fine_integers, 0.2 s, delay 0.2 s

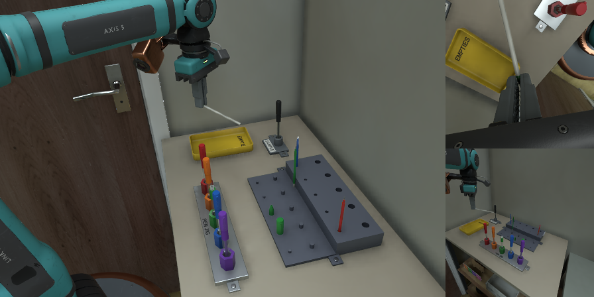R 445 224 209, -2 2 -100, -69 -73 0, 4. Camera 363 -569 597, 13 82 -56, 97 -21 -8
44486,22387,20927,-29063,11591,430,430

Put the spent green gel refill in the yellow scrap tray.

44562,26021,16018,-30775,7509,-2631,587
